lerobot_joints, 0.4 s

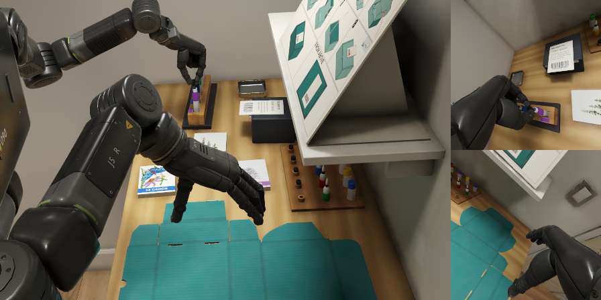R joints 90 60 -78 133 61 -87 72, 407 -199 262, 0 0 -100, 100 0 0, 96, tips 15 -12 123, 21 106 124, 4 106 125, -13 107 122, -28 104 102. L joints -5 54 22 111 41 -81 29, 398 520 141, 0 0 -100, -90 -45 0, 1, tips 16 -34 124, 16 -56 125, 6 -44 65, -10 -42 58, -22 -41 52. Torso joints 313. Base. Camera 384 -882 807, 5 84 -54, 99 -9 -5
{"right_j1.pos": 89.6, "right_j2.pos": 60.0, "right_j3.pos": -78.0, "right_j4.pos": 133.3, "right_j5.pos": 60.9, "right_j6.pos": -86.8, "right_j7.pos": 72.2, "right_grip.pos": 100, "right_thumb_x.pos": 14.9, "right_thumb_y.pos": -12.1, "right_thumb_z.pos": 123.1, "right_index_x.pos": 21.1, "right_index_y.pos": 105.7, "right_index_z.pos": 124.2, "right_middle_x.pos": 3.9, "right_middle_y.pos": 106.3, "right_middle_z.pos": 125.3, "right_ring_x.pos": -12.5, "right_ring_y.pos": 106.7, "right_ring_z.pos": 121.6, "right_little_x.pos": -28.1, "right_little_y.pos": 104.4, "right_little_z.pos": 102.2, "left_j1.pos": -4.6, "left_j2.pos": 53.9, "left_j3.pos": 22.4, "left_j4.pos": 110.6, "left_j5.pos": 40.5, "left_j6.pos": -81.3, "left_j7.pos": 28.7, "left_grip.pos": 1, "left_thumb_x.pos": 16.4, "left_thumb_y.pos": -34.1, "left_thumb_z.pos": 124.2, "left_index_x.pos": 16.0, "left_index_y.pos": -56.3, "left_index_z.pos": 125.4, "left_middle_x.pos": 6.4, "left_middle_y.pos": -44.0, "left_middle_z.pos": 64.5, "left_ring_x.pos": -9.7, "left_ring_y.pos": -42.3, "left_ring_z.pos": 57.6, "left_little_x.pos": -21.8, "left_little_y.pos": -41.1, "left_little_z.pos": 52.2, "t1.pos": 313.0, "forward.pos": 0.0, "left.pos": 0.0, "turn_left.pos": 0.0}

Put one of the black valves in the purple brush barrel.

{"right_j1.pos": 89.6, "right_j2.pos": 60.0, "right_j3.pos": -78.0, "right_j4.pos": 133.3, "right_j5.pos": 60.9, "right_j6.pos": -86.8, "right_j7.pos": 72.2, "right_grip.pos": 100, "right_thumb_x.pos": 14.9, "right_thumb_y.pos": -12.0, "right_thumb_z.pos": 123.1, "right_index_x.pos": 21.1, "right_index_y.pos": 105.6, "right_index_z.pos": 124.2, "right_middle_x.pos": 3.9, "right_middle_y.pos": 106.3, "right_middle_z.pos": 125.3, "right_ring_x.pos": -12.6, "right_ring_y.pos": 106.7, "right_ring_z.pos": 121.6, "right_little_x.pos": -28.2, "right_little_y.pos": 104.3, "right_little_z.pos": 102.2, "left_j1.pos": -4.4, "left_j2.pos": 53.8, "left_j3.pos": 21.9, "left_j4.pos": 110.8, "left_j5.pos": 40.1, "left_j6.pos": -81.3, "left_j7.pos": 29.0, "left_grip.pos": 0, "left_thumb_x.pos": 17.0, "left_thumb_y.pos": -41.2, "left_thumb_z.pos": 122.1, "left_index_x.pos": 16.6, "left_index_y.pos": -49.2, "left_index_z.pos": 122.9, "left_middle_x.pos": 6.4, "left_middle_y.pos": -44.0, "left_middle_z.pos": 64.4, "left_ring_x.pos": -9.9, "left_ring_y.pos": -41.7, "left_ring_z.pos": 57.5, "left_little_x.pos": -21.3, "left_little_y.pos": -40.3, "left_little_z.pos": 52.8, "t1.pos": 313.0, "forward.pos": -0.1, "left.pos": 0.0, "turn_left.pos": 0.0}
